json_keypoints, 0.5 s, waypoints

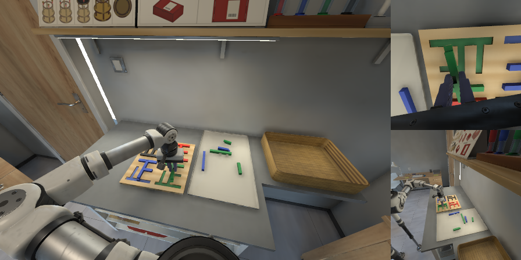R 630 132 66, 1 0 -100, -6 100 0, 13. Base. Head 3 38. Camera 256 5 600, 79 4 -62, 5 -100 0
{"arm": {"points": [628.6, 131.9, 186.1, 630.7, 115.0, 66.1, 628.6, 148.3, 66.0]}, "base": [0.0, 0.0, 0.000], "head": [0.052, 0.664]}

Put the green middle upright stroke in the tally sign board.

{"arm": {"points": [627.3, 144.6, 173.7, 626.6, 135.1, 53.7, 628.9, 155.2, 53.8]}, "base": [-0.1, 0.9, 0.000]}
